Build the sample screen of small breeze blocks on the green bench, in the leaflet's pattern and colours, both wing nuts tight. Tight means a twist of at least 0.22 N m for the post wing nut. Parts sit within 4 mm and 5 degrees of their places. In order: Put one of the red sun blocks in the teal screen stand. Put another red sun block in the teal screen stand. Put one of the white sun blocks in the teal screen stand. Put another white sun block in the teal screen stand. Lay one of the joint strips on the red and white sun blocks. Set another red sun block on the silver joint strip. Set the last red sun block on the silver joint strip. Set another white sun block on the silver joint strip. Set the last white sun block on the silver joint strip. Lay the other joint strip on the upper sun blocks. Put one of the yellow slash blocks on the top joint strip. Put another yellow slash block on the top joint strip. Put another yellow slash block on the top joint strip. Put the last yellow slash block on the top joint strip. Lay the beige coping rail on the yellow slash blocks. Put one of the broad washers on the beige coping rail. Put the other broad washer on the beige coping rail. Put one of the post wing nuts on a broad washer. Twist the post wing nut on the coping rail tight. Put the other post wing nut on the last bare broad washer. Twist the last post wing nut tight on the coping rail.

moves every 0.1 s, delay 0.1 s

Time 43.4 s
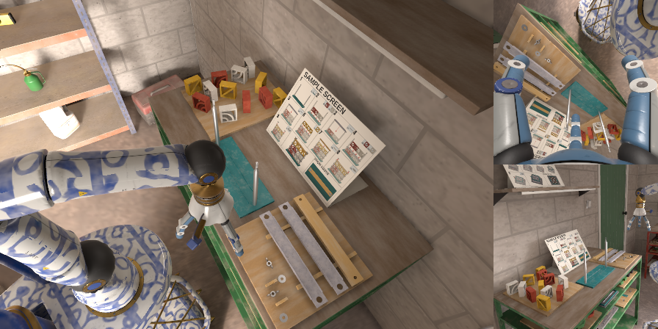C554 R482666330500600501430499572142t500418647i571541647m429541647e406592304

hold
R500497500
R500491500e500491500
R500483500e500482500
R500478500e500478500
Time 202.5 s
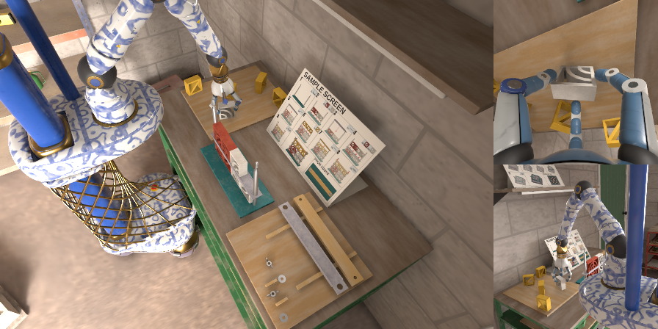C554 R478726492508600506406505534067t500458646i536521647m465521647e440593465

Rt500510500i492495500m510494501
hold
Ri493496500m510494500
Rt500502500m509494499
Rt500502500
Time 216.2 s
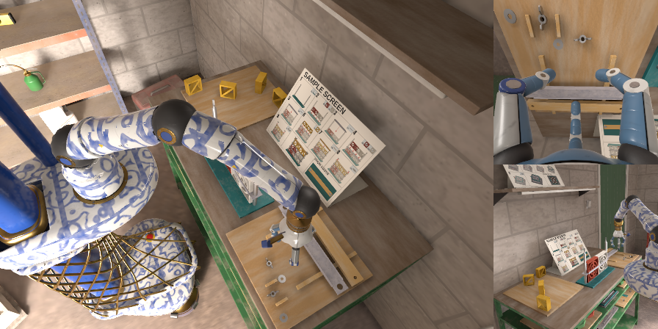C554 R536716339502600499503500600070t500457646i537521646m463521646e464616364

R530522514503500496500
R516526507
R507523503
R502517501
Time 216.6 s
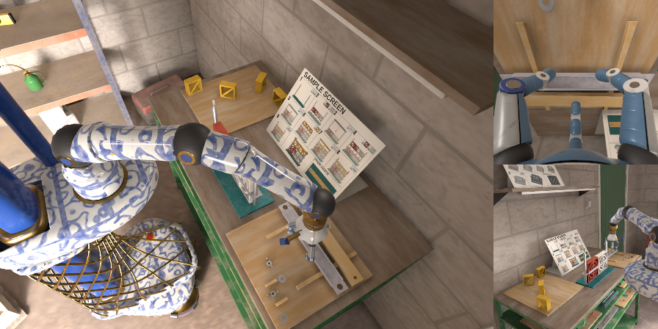C554 R548726345505600503502497600070t500457646i537521646m463521646e471633364

R500509499
R500503499
hold
hold
hold
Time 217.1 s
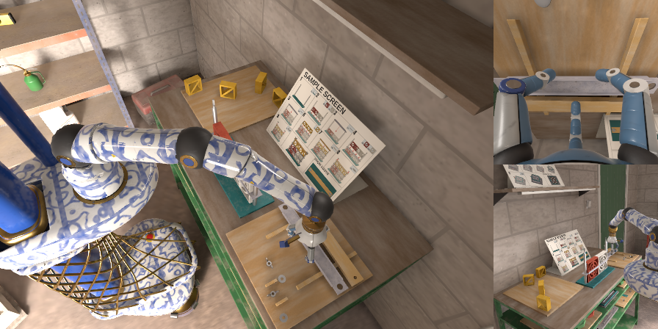C554 R548729345506600503502497600070t500457646i537521646m463521646e471636363

R502505504
R504511507
R504513506
R502511503
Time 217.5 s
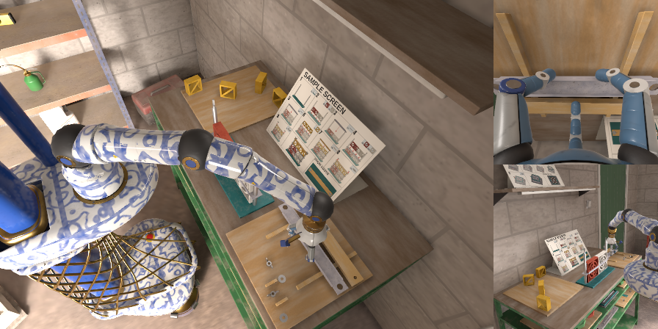C554 R549732347506600503503497600070t500457646i537521646m463521646e472639364

R500510501
R500509500
R500506500
hold
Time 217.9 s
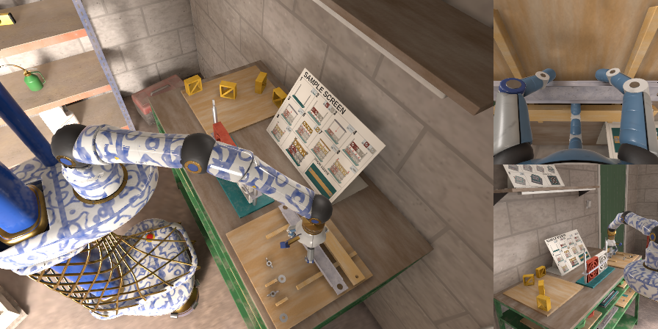C554 R549737347506600503502497600069t500457646i537521646m464521646e473643364

hold
hold
Rm499501501
hold
hold
Rm499501500
Rt500505500i496497500m512493500
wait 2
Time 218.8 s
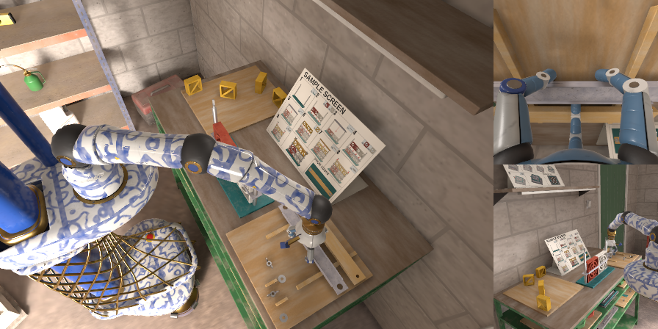C554 R549737347506600503502497600064t500459646i535520646m467519647e473643364

Rt500502500
Rt500503500i497499500
Rt500504500i495500500
Rt500505500i494500500
Ri494500500
Ri494500500
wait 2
Rt500497499i502501499m509495497
Rt500495499i503501498m513492495
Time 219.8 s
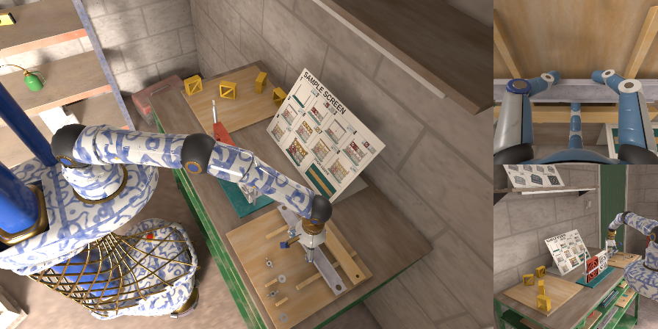C554 R549737347506600503502497600055t500464647i531518647m470517648e473643364

Rt500494499m516491495
Ri501503498m516491494
Rt500501500i497505499m515491494
Rt500506500i493507500m515491494
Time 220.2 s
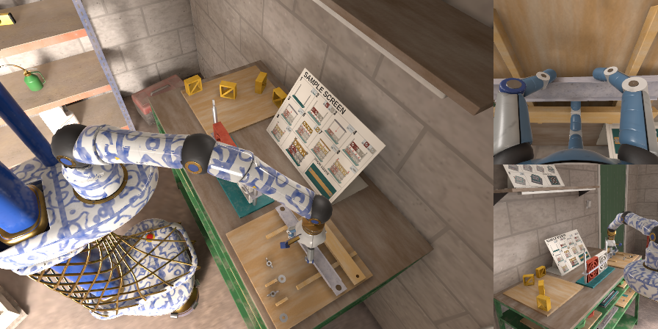C554 R549737347506600503502497600059t500457646i537517645m475515647e473643364

hold
hold
Rt500506500i493501502m501498500
Rt500508500i489501502m501496499
Rt500510500i488502502m503494499
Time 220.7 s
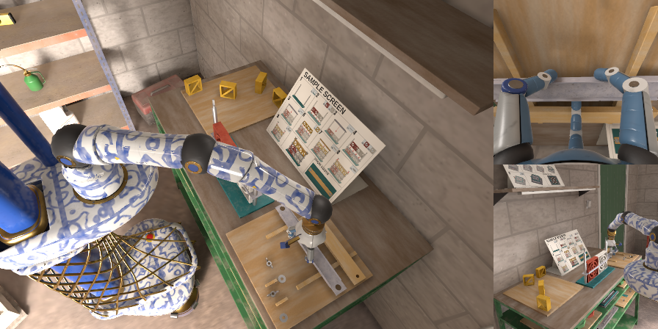C554 R549737347506600503502497600058t500460647i536519646m474516647e473643364

Rt500510499i487501500m507492497
R500499500t500506499i489500498m513490495
R500490500t500502499i493500497m516490495
R500478500
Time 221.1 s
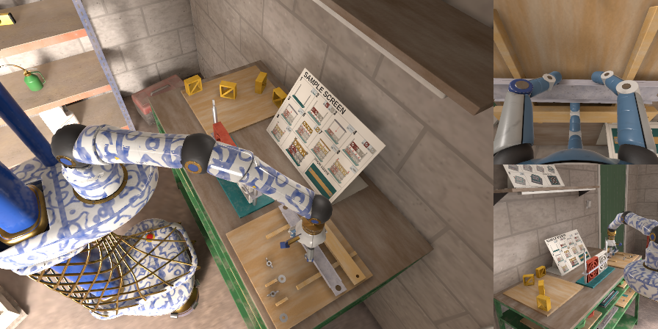C554 R549737347506600503502497600053t500467647i529520649m468516648e473643364

R497464503e495472507
R493452507e493461511
R487446514
R482445520
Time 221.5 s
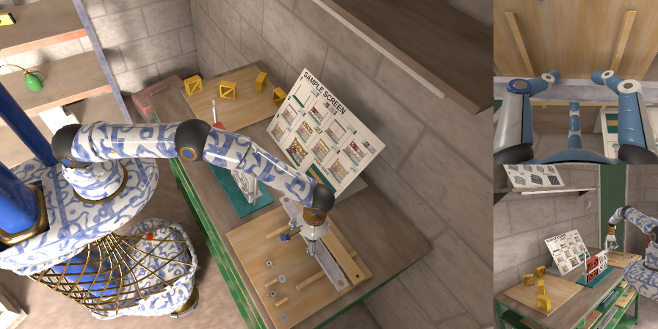C554 R548722349507600503502497600054t500465647i530519647m469515648e470630367

R480444522
R479444523500499501500
R479444523
R478445525
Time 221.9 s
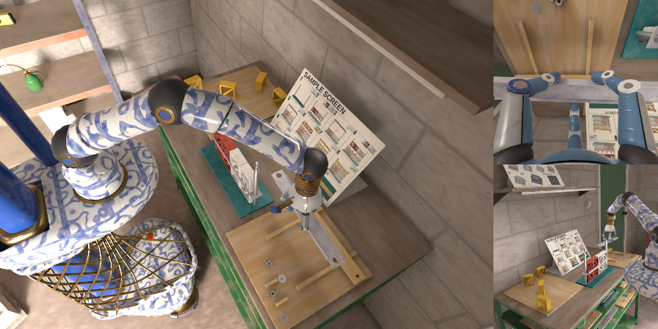C554 R539698358507600503502497600054t500465647i530518647m469515648e461608373

R474451530
R470460535
R465472541
R462483545
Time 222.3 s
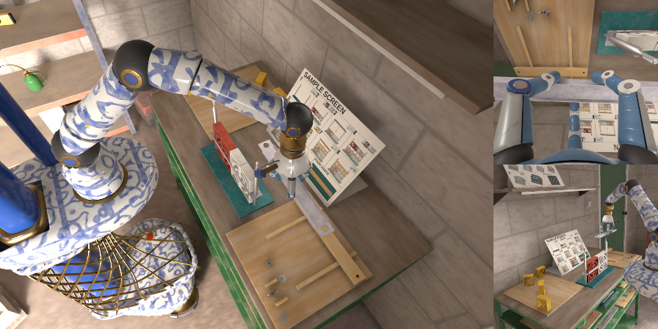C554 R528677371507600503502497600054t500465647i530518647m469515648e446592380

R461492547
R461498549
R460501549
R461502549
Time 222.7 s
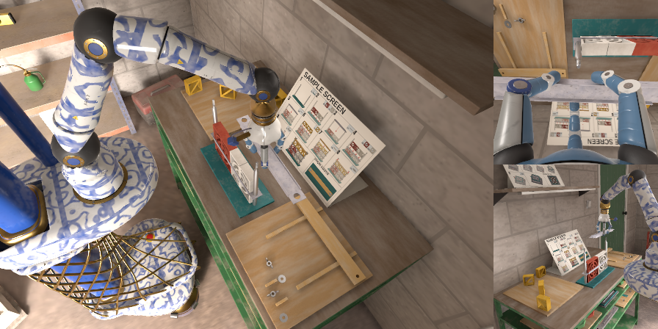C554 R511673391507600503502497600054t500465647i530518647m469515648e431581387

R464502545
R468502540
R475503530
R482505522
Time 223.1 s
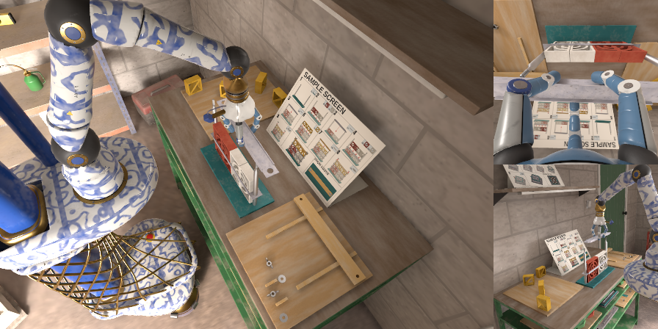C554 R495674411506600502502498600054t500465647i530518647m469515648e420577390

R487506516501500500500
R491506512
R495503506
hold
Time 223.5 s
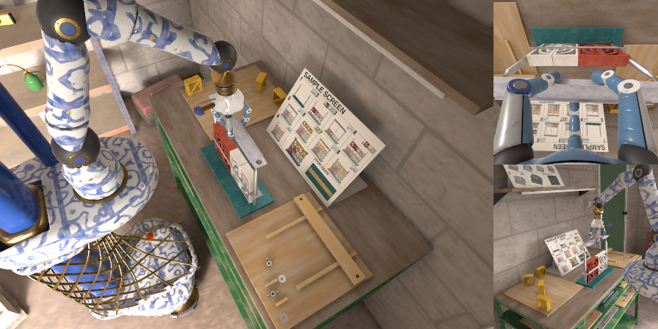C554 R488677418506600503502497600054t500465647i530518647m469515648e417576392

hold
hold
hold
R499503500499499499500
R497507500499498498500
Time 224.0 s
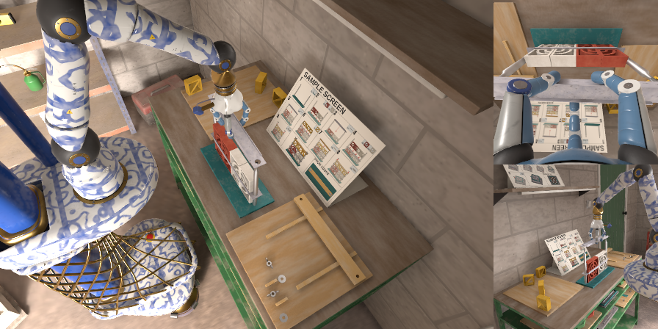C554 R488677419506600503502497600054t500465647i530518647m469515648e417576392

R498509500499498498500
R499510499
R500513499
R500515500
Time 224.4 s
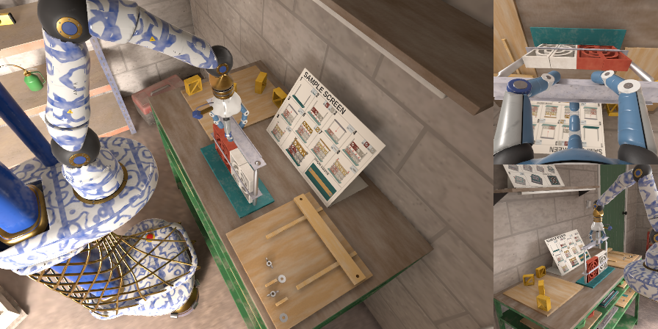C554 R487681419508600502499498600054t500465647i530518647m469515648e418576392

R500514500
R500512500
R499510500
R499508500
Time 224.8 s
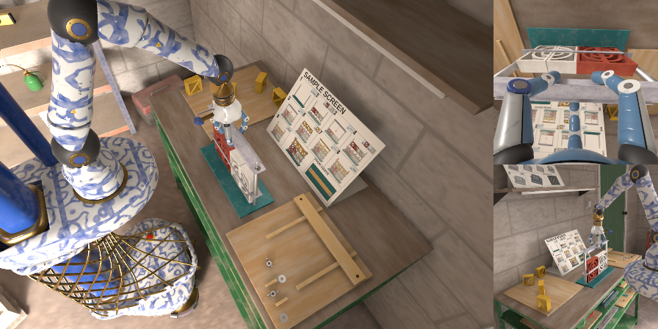C554 R488688419508600502499498600054t500465647i530518647m469515648e421578394

R500506500
R500505500
R501504500t500496499i504500499
Rt500493499i507500499
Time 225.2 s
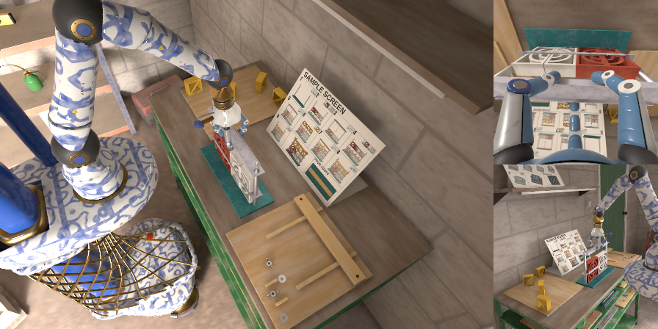C554 R487691419508600502500498600054t500465647i530519647m469515648e422578395

Rt500492499i508501498
hold
Rt500502500i499501500m512493496
Rt500509500i496500501m511495496
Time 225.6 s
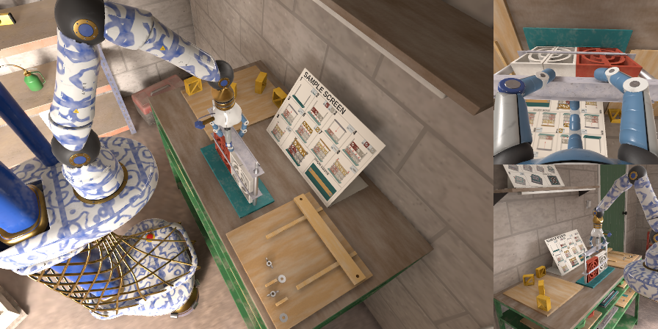C554 R488691419509600502500498600062t500456646i538519645m473514648e423578395

hold
hold
Ri495499501
R500500500500500500500t500504500i493499501m511492496
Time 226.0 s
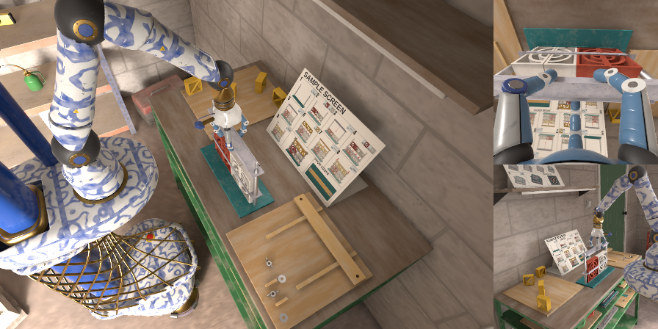C554 R488691419508600502500498600059t500460647i535519646m472515648e423578395

R500503500i492499501
R500506500i492499500
R500510500t500505499i492500498m512493496
R500512500i492501497e505504507
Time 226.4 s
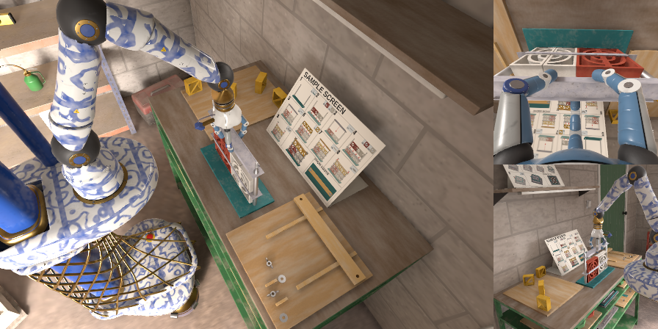C554 R488693419508600502500498600057t500459647i533518648m472515648e424579395

R500513500
R500514500
R500514500
R499513500
